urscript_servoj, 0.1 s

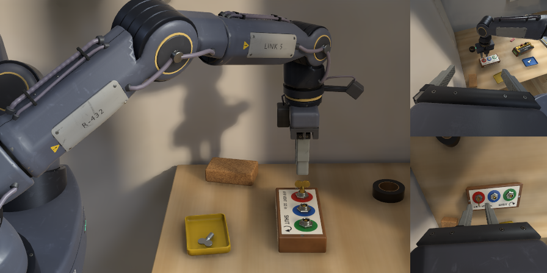R joints -33 72 -2 44 -15 76 45, 571 111 103, 0 0 -100, -14 -99 0, 29. L joints 5 -31 1 118 11 48 132, 358 245 388, 72 -31 -62, -47 -88 -11, 110. Torso joints 472. Camera 357 -883 630, 4 91 -42, 100 -6 -5
servoj([-0.5778, 1.2534, -0.0435, 0.7618, -0.2600, 1.3272, 0.7915]) # right
rq_move(188) # right
servoj([0.0930, -0.5465, 0.0230, 2.0622, 0.1846, 0.8345, 2.3085]) # left
rq_move(0) # left
set_torso([0.472])

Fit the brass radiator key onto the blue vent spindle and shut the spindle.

servoj([-0.5773, 1.2572, -0.0501, 0.7833, -0.2633, 1.2969, 0.8040]) # right
rq_move(195) # right
